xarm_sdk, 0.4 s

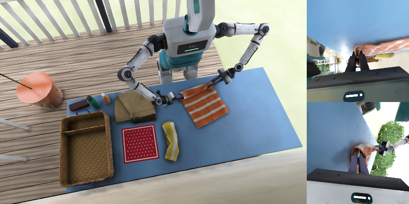R 354 -89 27, -17 85 -50, -10 49 87, 6. L 304 153 27, 14 -86 -50, 99 16 0, 13. Base. Camera 850 -400 1296, -37 6 -93, 22 98 -3
right.set_servo_cartesian([353.8, -88.5, 26.8, 120.0, 0.1, -168.9])
right.set_gripper_position(42)
left.set_servo_cartesian([304.2, 153.4, 27.2, 179.8, 60.2, 99.1])
left.set_gripper_position(88)
base.move(0.0, 0.0, 0.0)

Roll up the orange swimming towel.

right.set_servo_cartesian([354.0, -88.7, 26.8, 120.2, 0.0, -168.9])
right.set_gripper_position(95)
left.set_servo_cartesian([304.2, 153.4, 26.7, 179.8, 60.0, 99.1])
left.set_gripper_position(57)
base.move(0.0, -0.1, 0.0)
